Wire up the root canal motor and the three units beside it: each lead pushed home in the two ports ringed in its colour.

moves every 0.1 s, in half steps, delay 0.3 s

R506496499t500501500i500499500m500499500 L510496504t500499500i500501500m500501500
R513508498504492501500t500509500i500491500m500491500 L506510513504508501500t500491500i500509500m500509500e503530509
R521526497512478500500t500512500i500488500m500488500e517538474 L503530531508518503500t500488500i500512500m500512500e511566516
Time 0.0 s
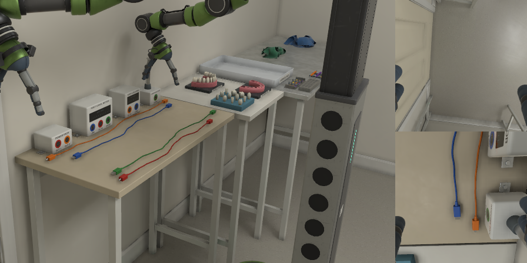C523 R465658764500600500409500542126t500425646i512574647m488574647e523572736 L394609539500600500591500458126t500575645i512426647m488426647e459537573

R530544493520464499500t500511500i500489500m500489500 L503556555515530505500t500489500i500511500m500511500
R534548490524456500500t500510499i500490499m500490499 L504572574522536504500t500489500i500511500m500511500
R539544488524452500500t500511500i500489500m500489500 L509584589526544502500t500489500i500511500m500511500
R543536487524452500500t500511500i500489500m500489500 L517590602528550505500t500489500i500511500m500511500
R543526487522454500500t500512500i500488500m500488500 L528590608525556508500t500489500i500511500m500511500
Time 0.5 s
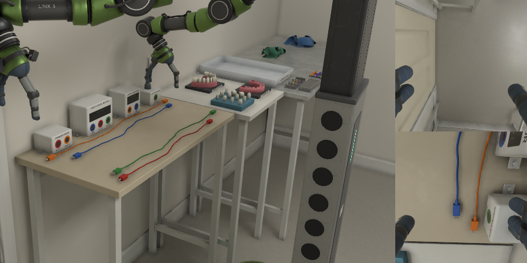C523 R468664763500600508404497527103t500439646i512559647m488559647e527581731 L393617546499600507585504447103t500561646i512440647m488440647e462550576

R541516485520456499500t500511500i500489500m500489500 L540584610522558516500t500489500i500511500m500511500
R540506482516458499500t500511500i500489500m500489500 L548574608517558519500t500489500i500511500m500511500
R540496478514458498500i500494500m500494500 L560570612517558519500t500493500i500505500m500505500
R539486474512458500500t500501500i500499500m500499500 L569564615518558515500t500500499i500501500m500501500
R540476470510458502500t500507499i500494499m500494499 L581560619516560513500t500495499i500504499m500504499
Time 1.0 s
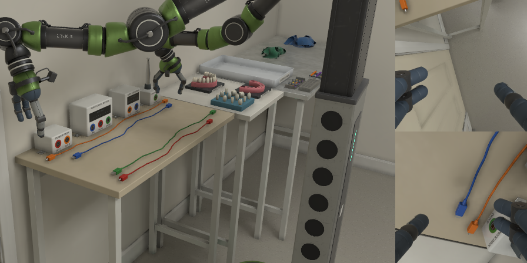C523 R475669761495597522400496495068t500457646i512542647m488542647e541597720 L397634567499597524559520422069t500544646i512457647m488457647e473576585

R536466466508458501500t500524495i500482497m500482497 L589552619514562511500t500477495i500518497m500518497
R533458463506458503500t500503500i500498500m500498500 L598544616514564511500t500498500i500501500m500501500
R529448458504458503500t500493501i500504501m500504501 L605536611513566508500i500498501m500498501
R526440454503458505500 L611530608513566508500
R521434449503458507500 L618522603511566508500
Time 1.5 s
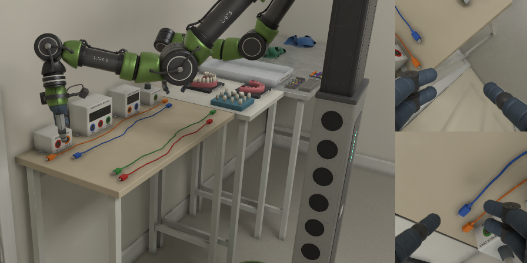C523 R482664755487596526406496466039t500474644i512529645m488529645e556606712 L412646590502594534520533408042t500528644i512469645m488469645e494598596

R516428444503456507500t500498500 L625514599509566510500i500499500m500499500
R510424441503456509500 L630506591509566510500
R505418438503454509500 L635500586507568509500
R501416433504452511500 L639492579507568509500
R500414431506452511500 L642486571505568509500
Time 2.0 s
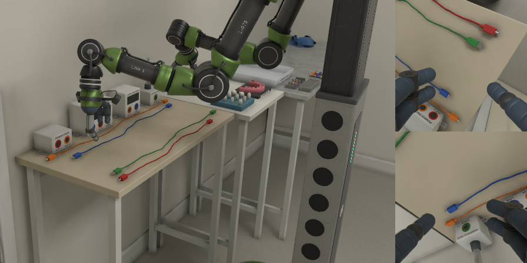C523 R485651744476594522420494440059t500461646i512537647m488537647e569611706 L436651611513592536476539411059t500539645i512463647m488463647e518610603

R498412429508452512500 L644478561504568511500
R496412426510452512500 L645470553504568511500
R496410426512452512500 L643464543504568511500
R496412426514452513500 L634460533502564511500
R498414429516454513500 L622458523502558511500
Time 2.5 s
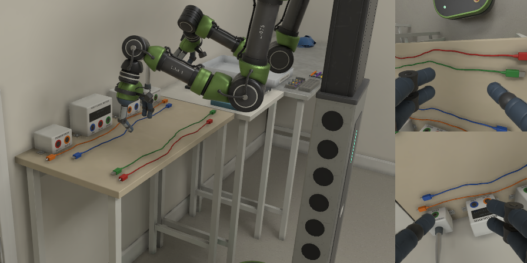C523 R484634730463591516445492417059t500461646i512537647m488537647e576613702 L464648625522593530435537433059t500539645i512463647m488463647e544615602

R500418431516458513500 L605458514503552509500
R500430439516464513500 L586462509503542509500
R501452458510476510500 L556474504501528504500
hold
hold
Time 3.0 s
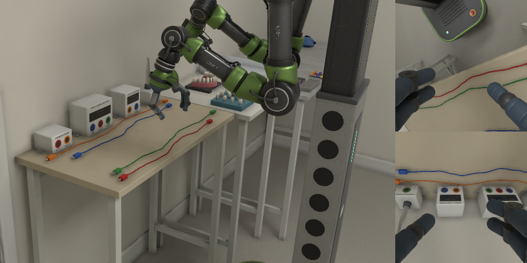C523 R483617716451586512473498404059t500461646i512537647m488537647e579614700 L487640629526594522412532465059t500539645i512463647m488463647e564613595

hold
hold
hold
hold
R504498499
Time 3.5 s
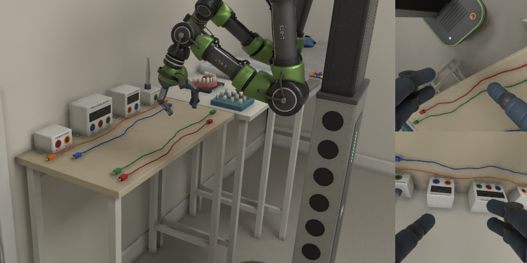C523 R483614713448585511479500402059t500461646i512537647m488537647e580614700 L491639630526594520410532470059t500539645i512463647m488463647e566613594

R506496499 L506498499
hold
hold
hold
hold
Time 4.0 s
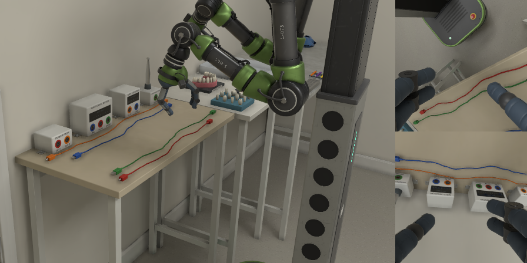C523 R483614713448585511478500402059t500461646i512537647m488537647e580614700 L491639630526594520410532470059t500539645i512463647m488463647e567612593

B501503501
B502510503
B503520507
B505529510
B507538513
B508546516
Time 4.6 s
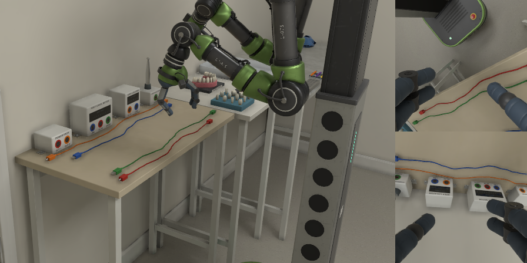C523 R481614711448584510479499402059t500461646i512537647m488537647e578614696 L490638627526594520410531469059t500539645i512463647m488463647e565612590

B508553518
B509558520
B510562521
B511565523
B511567523
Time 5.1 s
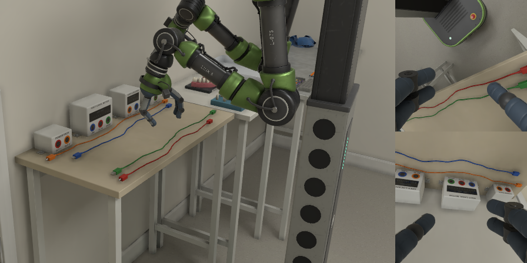C523 R463614682447585508485500401059t500461646i512537647m488537647e561614675 L477639599525594522412532464059t500539645i512463647m488463647e555612568

B510567523
B510565523
B510562522
B510558520
B508553518
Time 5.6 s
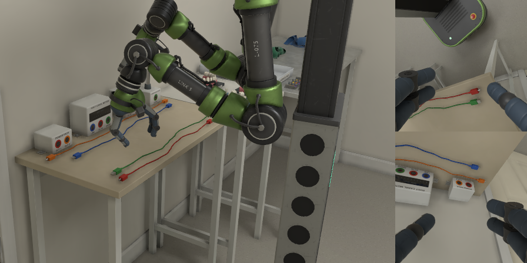C523 R441614642447585504493500400059t500461646i512537647m488537647e540614643 L462639560523594524415532457059t500539645i512463647m488463647e542612536

B507546516
B507539514
B506530511
B504521507
B502511503
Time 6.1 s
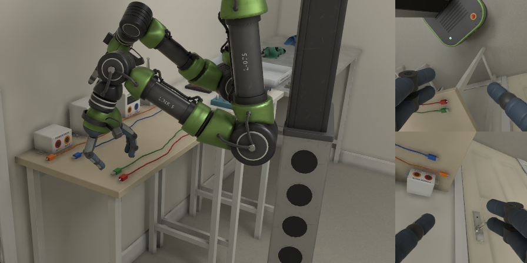C523 R427614610447585500500500400059t500461646i512537647m488537647e525614618 L453639530521594526418532452059t500539645i512463647m488463647e535612511

hold
hold
hold
hold
hold
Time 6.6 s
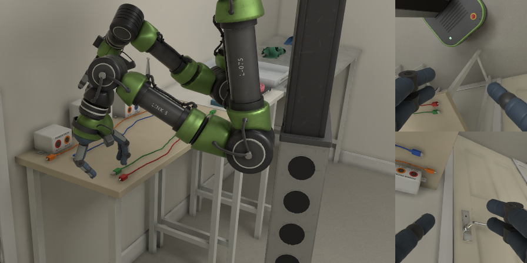C523 R425614604447585499501500400059t500461646i512537647m488537647e522614612 L451639524521594526419532451059t500539645i512463647m488463647e533612505

hold
hold
hold
hold
hold
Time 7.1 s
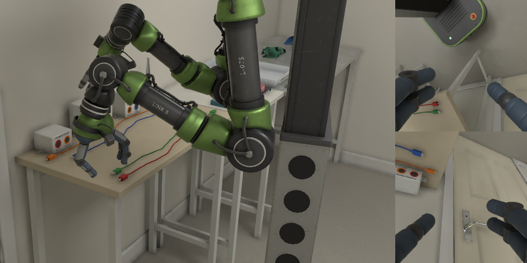C523 R424614603447585499501500400059t500461646i512537647m488537647e522614612 L451639523521594526419532451059t500539645i512463647m488463647e533612506

hold
R502500500
hold
hold
R504506501e500508500 L504508501e500508500
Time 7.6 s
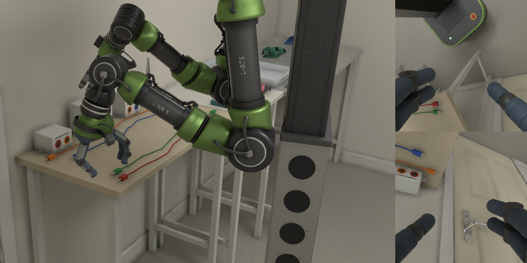C523 R425614604447585499501500400059t500461646i512537647m488537647e522614612 L451639524521594526419532451059t500539645i512463647m488463647e533612506

R504522501e500524500 L504522501e500524500
R504542501e500542500 L504542501e502540500
R502558500e504552501 L502558500e502552500
R502566500e506556503 L502566500e504556499
R502564500e504558501 L502564500e504556501
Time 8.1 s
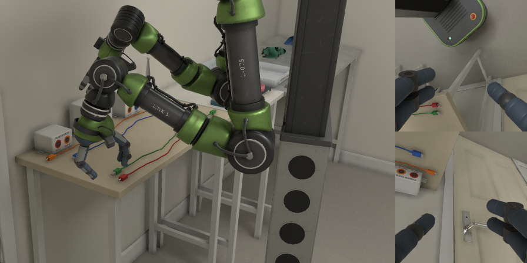C523 R425617604447585499501500400059t500461646i512537647m488537647e522617612 L451642524521594526419532451059t500539645i512463647m488463647e533615505

R502560500e502558500 L502560500e502556500
R504556501e500556500 L502556500e500556500
R504552501e500556500 L502554500e500556500
R502546500e496556499 L502548500e496556501
R502534500e490548496 L502534500e494552501
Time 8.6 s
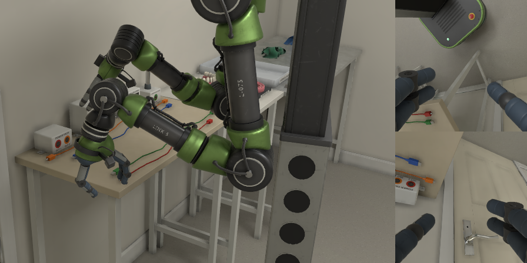C523 R425630604447585499501500400059t500461646i512537647m488537647e523628613 L451655524521594526419532451059t500539645i512463647m488463647e534626505

hold
hold
hold
hold
R492524521501486494500t500503500i500496500m500496500
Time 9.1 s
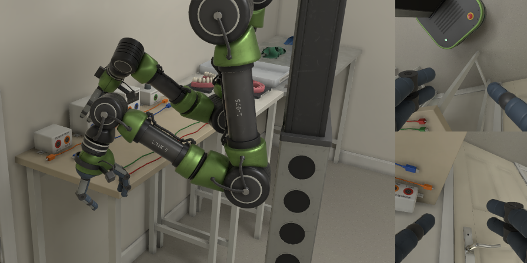C523 R424636604447585499501500400059t500461646i512537647m488537647e522636612 L451661524521594526419532451059t500539645i512463647m488463647e533635506

R480548543500470488500t500512500i500488500m500488500
R469570564504452478500t500512500i500488500m500488500
R465576573504442474500t500512500i500488500m500488500
R465576573509434471500t500506499i500495499m500495499
R468572570511432471500t500520493i500484495m500484495
R468570566515430474500t500505499i500496499m500496499
